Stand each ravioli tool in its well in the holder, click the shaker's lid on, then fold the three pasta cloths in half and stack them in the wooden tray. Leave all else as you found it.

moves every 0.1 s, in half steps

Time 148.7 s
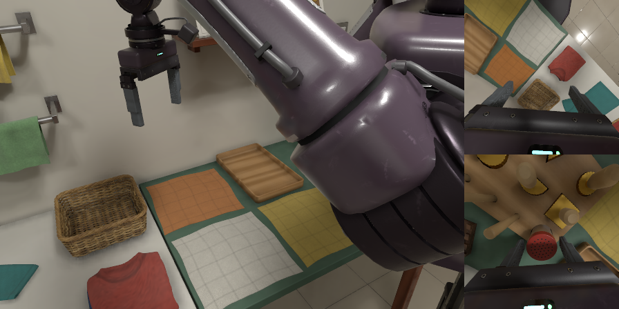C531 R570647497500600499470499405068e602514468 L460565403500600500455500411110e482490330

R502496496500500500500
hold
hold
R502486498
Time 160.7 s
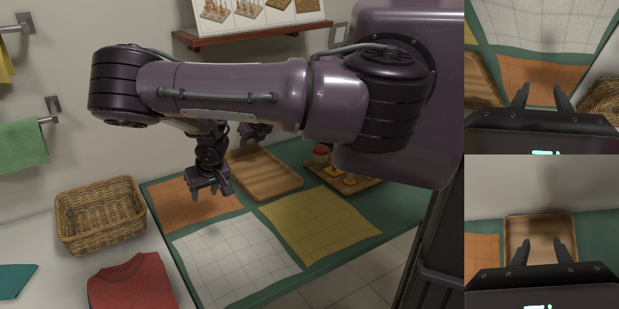C531 R508645510478588542588500547045e592570509 L474643436481591536411500454047e466535353

R500498488 L498498488 B502495500
R498498490 L500500492 B501497500
L500500494
B500499500
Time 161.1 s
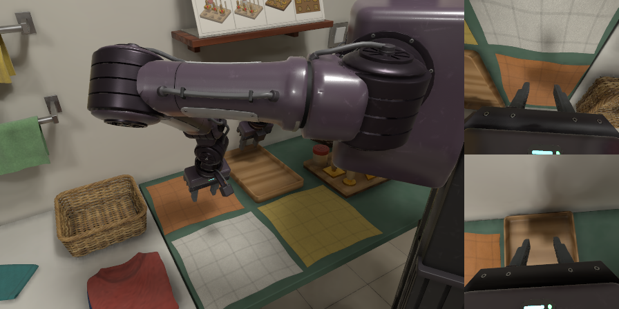C531 R507645510478588542588500547045e592571511 L473643436481591536411500454047e466535353

R502498496
hold
hold
hold
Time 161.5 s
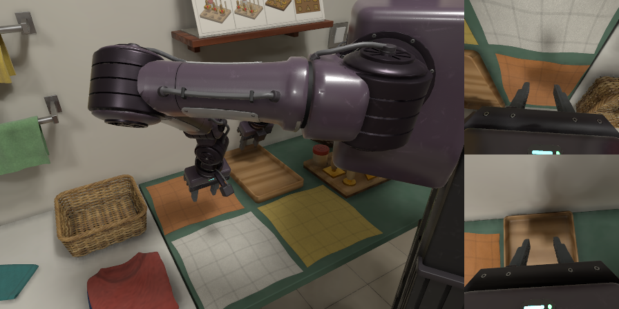C531 R508645510478588542588500547045e592571511 L473643436481591536411500454047e466535353

hold
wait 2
R502500498e498492498 L502500498e500498506
Re500482496 Le500492508
Re500476496 Le502490510
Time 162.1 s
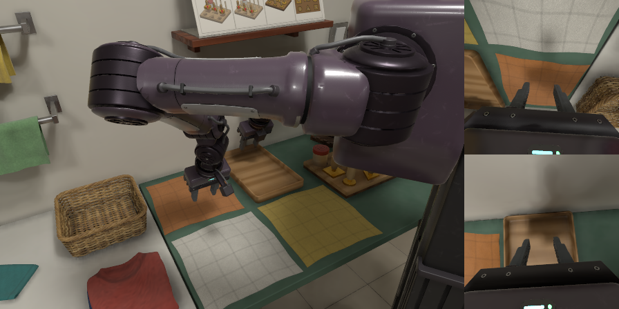C531 R508645511478588542588500547045e592568511 L473643436481591536411500454047e466534354

Re498476496 Le502490510
Re498476496 L500500496e502490508
R500496496e498478496 Le502490508
Re496484496 L500496498e502492506
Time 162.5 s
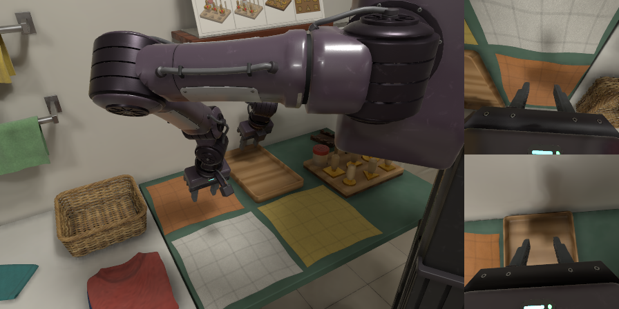C531 R508645511478588542588500547045e592563510 L473643436481591536411500453047e466531355

Le500494504
hold
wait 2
L500498496
hold
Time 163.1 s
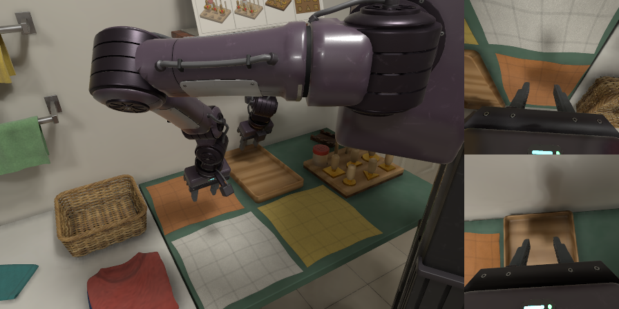C531 R508645510478588542588500547045e593562510 L473643436481591536411500454047e466530356

R492498496 L500502498
R478498490 L500504500e500516496
R460498482502502500500 L498510502e500526492
R440498474504502502500 L496514504502502500500e502526496
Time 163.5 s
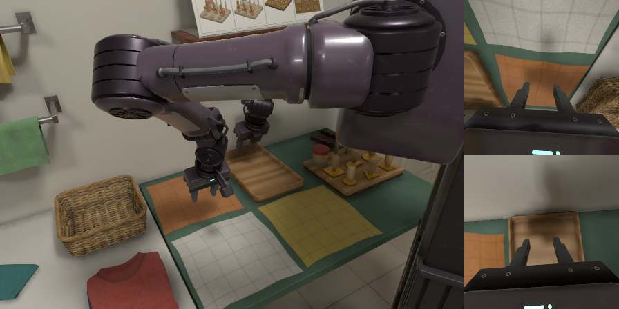C531 R503646509478588542589500546045e588564508 L473644437481591536411500454047e466533355

R430498470504502502500 L496516506e504520506
R430498470504502502500 L498518506502502500500e504518508
R430496470504502502500 L498518506
R430498470504504502500 L498518506502502502500
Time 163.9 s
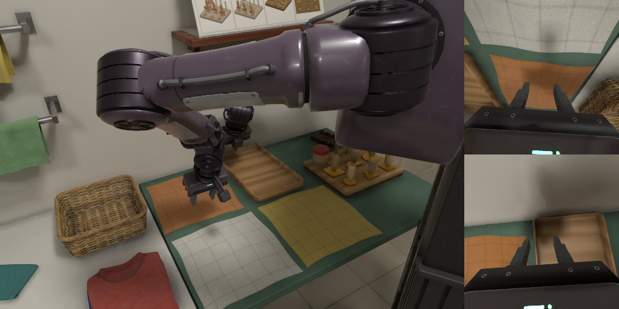C531 R487646502478587545589500545045e573570502 L472648438482591537411500455047e467537356

R430498470 L496516506502502502500
R430498470504502502500 L496516504
R430498472504502502500 L496516506500502500500
R430500470504502502500 L498518506
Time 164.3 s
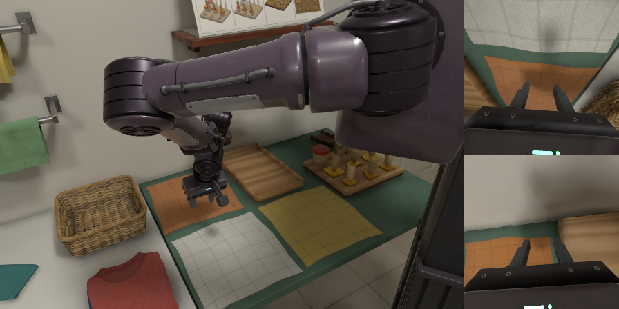C531 R473646497478585547590500543045e559572494 L471652440481591538410500456047e468540357

R434506470504502502500 L498518506502502500500e506526504
R436516470502502502500 L498516506502502500500e506530498
R442530472 L494516506502502502500e506524500
R450544474 L496516506502502502500
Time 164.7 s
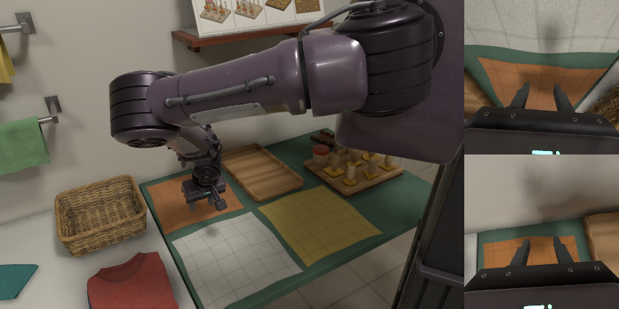C531 R456650490478584549591499541045e545571483 L470657442482590539409500458047e469545357

R462546480502500502500 L498516506
R474538484 L498512504500502500500
R486522490 L502506502
R496508496
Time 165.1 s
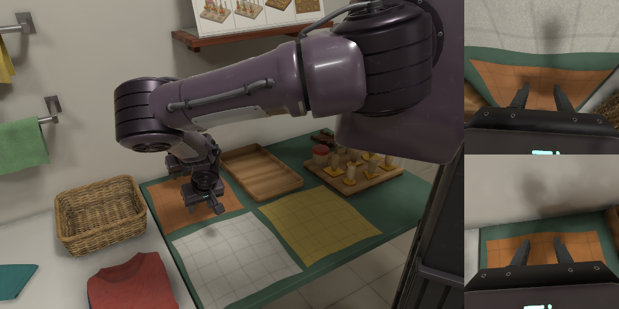C531 R449659487478584550591499541045e537570473 L469660443482590540409500459047e470547359

L502498500
hold
hold
hold
hold
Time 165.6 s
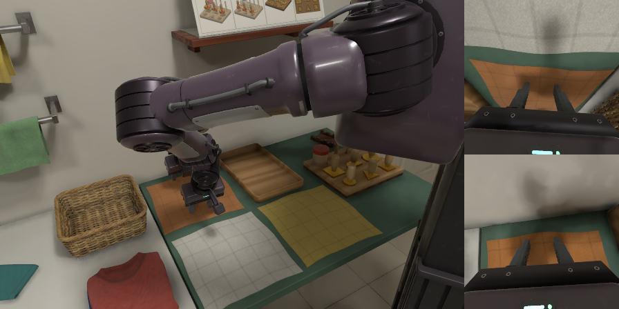C531 R449659487478584550591500541045e537570473 L469660443482590540409500459047e470547359

R506498500
R508498502
hold
hold
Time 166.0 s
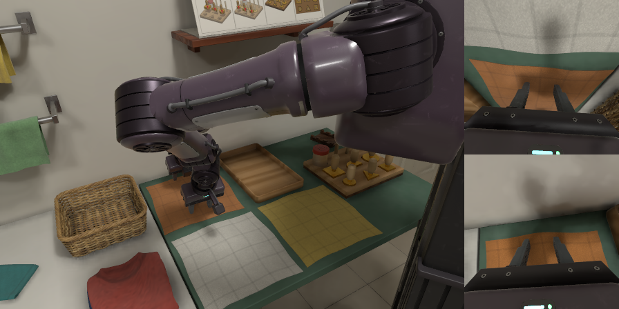C531 R450659487478584550591500541045e538571474 L469660443482590540409500459047e470547359

hold
R502500498 L502502498
R502506498 L502510498
R502508498 L502516500
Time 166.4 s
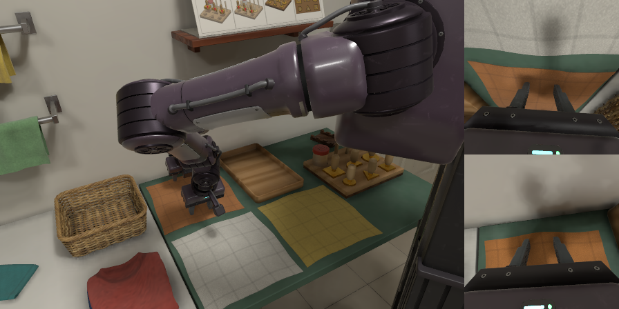C531 R450661487478584550591499541045e537571473 L469661443482590540409500459047e470548359

R504506500 L502516500
R504502498 L502512500
L502512498500500500497
R502500500 L502510498500500500500
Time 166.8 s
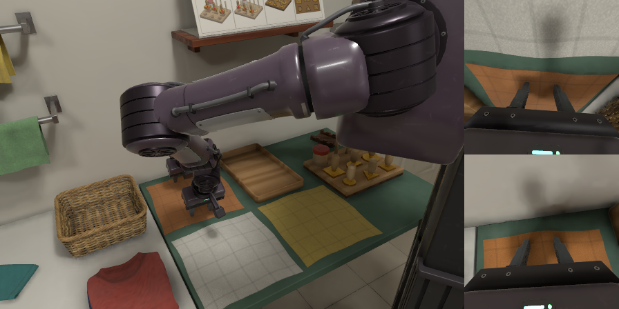C531 R450661487478584550591500541045e537571472 L469662443482590540409500459047e470549359

R500502502 L502508498
R500502500 L502506498500500500496
L502506498500500500490
R504500500 L502504498
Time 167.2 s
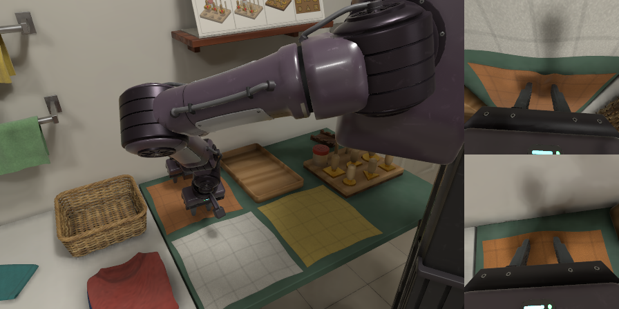C531 R450662487478584550591500541045e537571471 L469662443482590541409500459036e470549359

L502504498498500500508
hold
hold
hold
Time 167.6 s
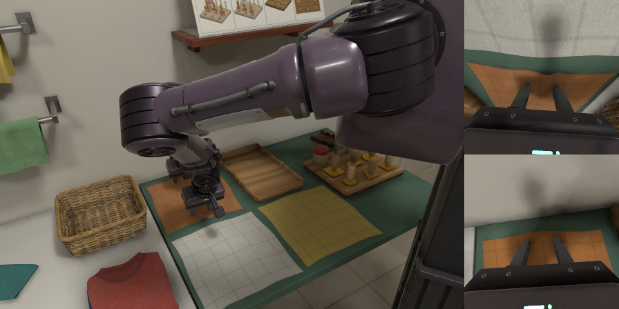C531 R450662487478584550591500541045e537571472 L469662443482590540409500459044e470549359

hold
hold
R502502500
hold
L504506498
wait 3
R504502500500500500495 L504506498500500500496
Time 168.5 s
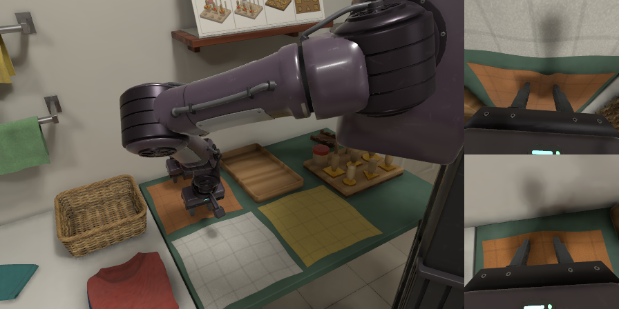C531 R450662487478584550591500541045e537571471 L469662443482590540409500459044e470549359

hold
hold
hold
hold
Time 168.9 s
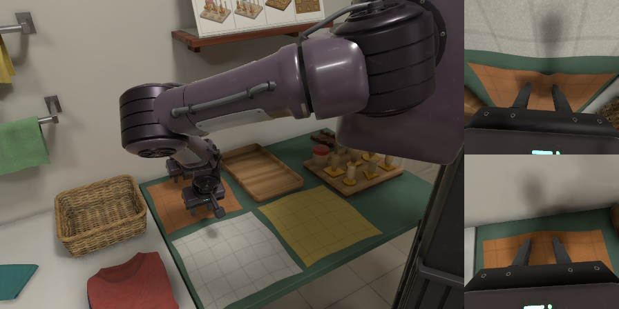C531 R449662487477583550591500541041e537571471 L469662444482589541409500459041e470550359

R504504500498500500497
R504504500498500500494 L502506496498500500495
hold
L500506496498500500497
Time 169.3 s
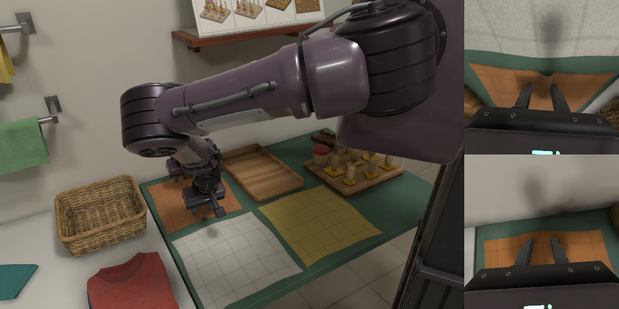C531 R450662487477584550591500541035e537571472 L469662444482590541409500459035e470550359

R504502500
R504502500500500498495 L500506496500500500496
hold
R502504500500500500497
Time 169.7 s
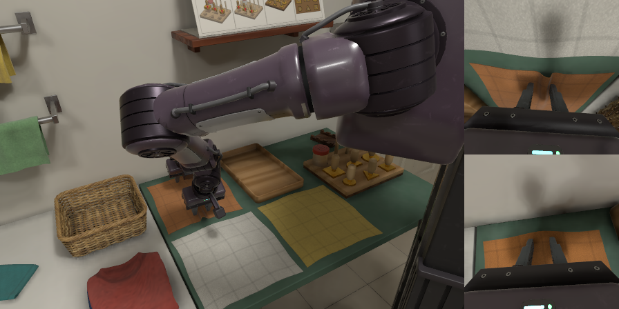C531 R449662487478584550591500541029e537571471 L469662444482589541409500459031e470550359

L500506496498500500497
hold
hold
R504502500500500500497 L502506496498500500496
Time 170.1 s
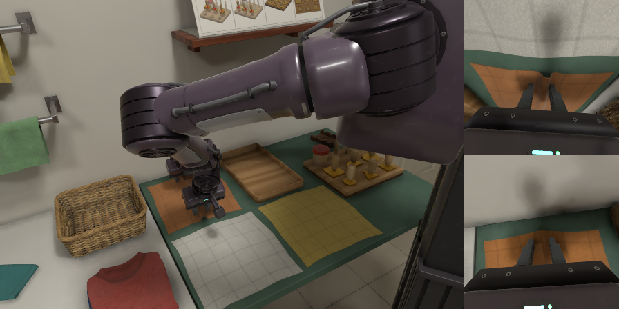C531 R449662487477584550591500541026e537571471 L469662444482590541409500459026e470550359

hold
R504504500500500500497
hold
R504504500500500500496 L500506496500500500494
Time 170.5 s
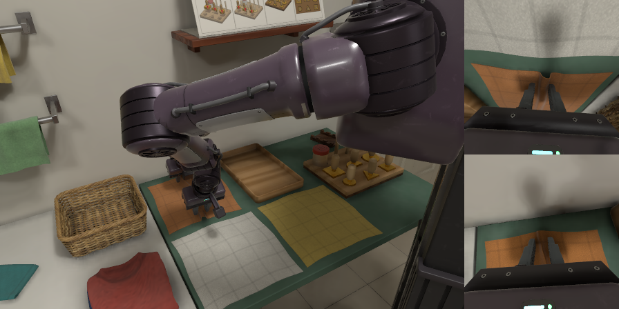C531 R449662487477583550591500541021e537571471 L469662444482590541409500459021e470550359

hold
hold
hold
R504504500498500498494 L500506496498500500495
hold
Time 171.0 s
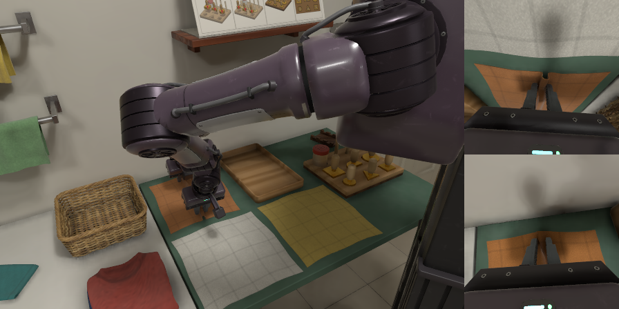C531 R449662487477584550591500541016e537571471 L469662444482589541409500459017e470550359

hold
hold
R504502500500500500495 L502504496498500500494
hold
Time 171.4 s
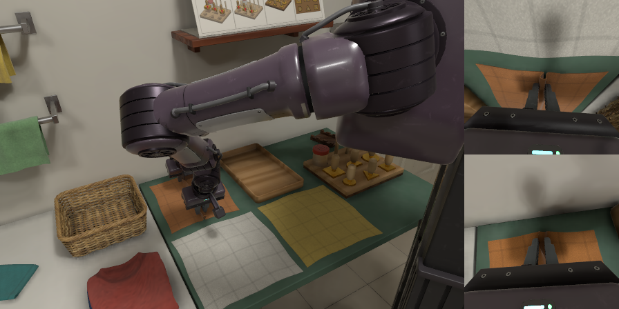C531 R449662487477584550591500541011e537571471 L469662444482590540409500459012e470550359

R504504502500500500497 L502506498
hold
R504504500500500500497 L502506496500500500496
hold
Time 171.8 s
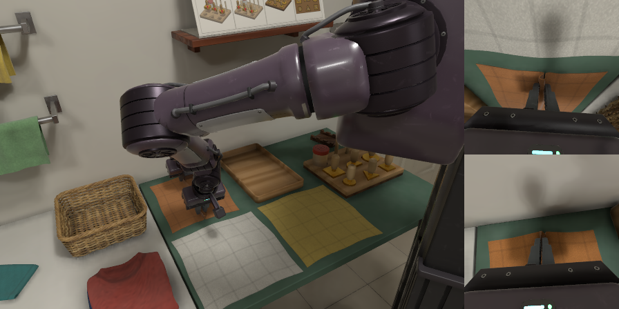C531 R449662487477583550591500541002e537571471 L469662444482589541409500459010e470550359

R504502500500500500505 L500506496
hold
R504504500498500500495 L500506496498500500495
hold
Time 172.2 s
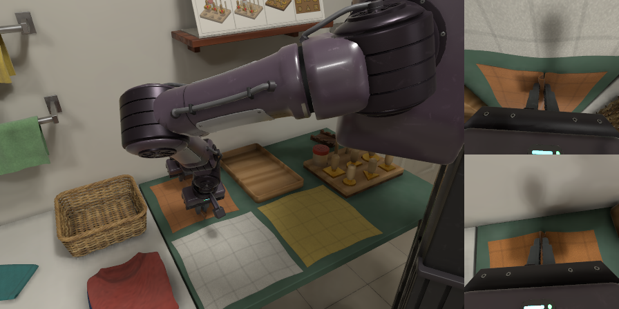C531 R449662487477584550591500541004e537571472 L469662444482590541409500459010e470550359

hold
hold
R504504500500500498500
hold
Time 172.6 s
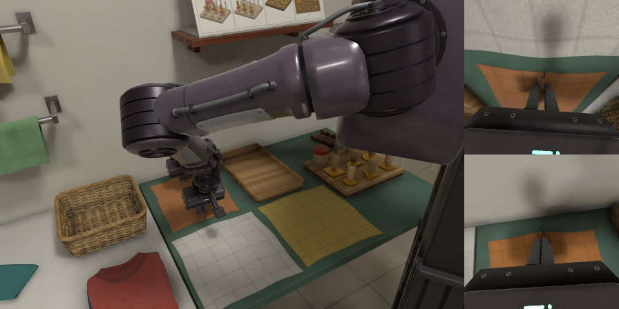C531 R449662487477584550591500541002e537571471 L469662444482590541409500459010e470550359

hold
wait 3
R504496500 L502500496
R504488502 L502492496
R504476502 L502480498
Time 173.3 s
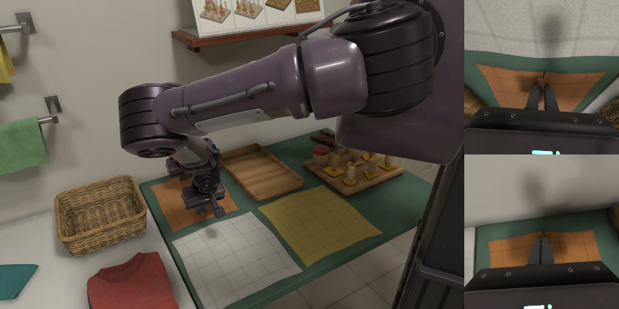C531 R449661487478584550591500541002e537571472 L469662443482590540409500459009e470549359

R506466500 L504468500
R506464500 L504464500500498500500
R504466500 L504466500
R504466500 L504468498
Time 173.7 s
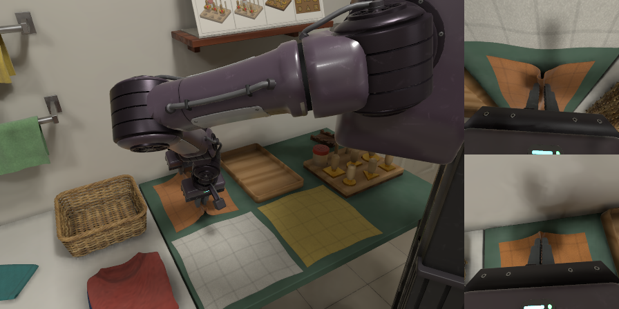C531 R450655487478584550591500541002e539570477 L469656443482590540409500458009e469546357

R502466500 L502466500e494478500
R504468500 L502466500
R504468500 L502468500
R504466500 L502468498498500500500
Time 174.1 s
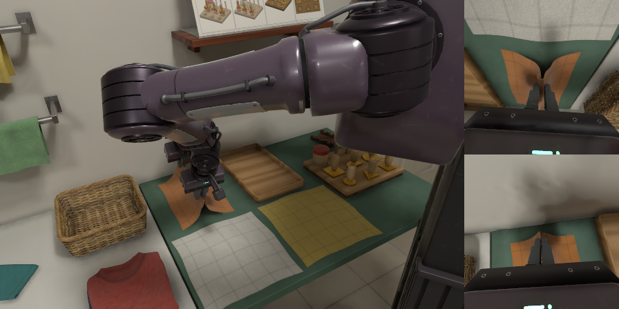C531 R450647487478584550591500541002e540569479 L469648444482590540409500458009e467541355

R504466500 L504466500
R504468500 L504468500
R504468500 L502468500
R504466500 L502466500e496480496
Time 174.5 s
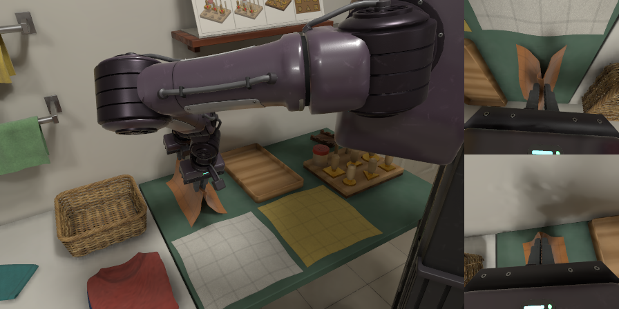C531 R450640487478584550591500541002e541569481 L470641444482590539409500458009e467538354

R504468500 L504468498e498478502
R504474500 L504474498
R504482498 L504482498
R502490498 L502490500
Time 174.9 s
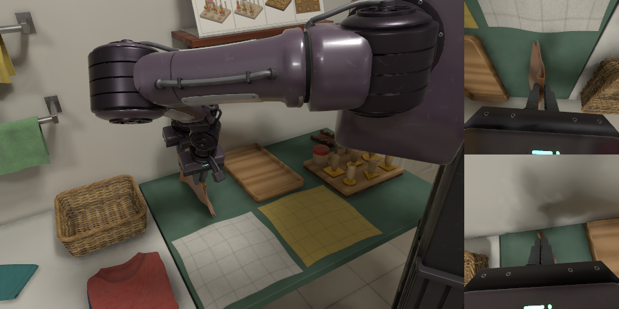C531 R451634488478584550591500541002e541569481 L470635444482590539409500458009e466534353

R502496498
hold
hold
hold
